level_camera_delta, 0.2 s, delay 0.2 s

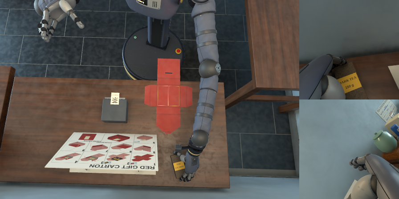R -275 592 376, 35 0 -94, -93 -8 -35, 96, tips 15 -12 123, 21 106 124, 4 106 125, -13 107 122, -28 104 102. L 142 1053 -70, -43 90 -10, -24 0 97, 96, tips 15 18 120, 21 -109 123, 4 -109 124, -13 -110 120, -27 -102 103. Camera 1075, 0 97 24, 100 0 0

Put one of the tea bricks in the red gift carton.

R500500500500500500500 L500500500500500500498t501489502i500510503m500502500r500505501l500499500
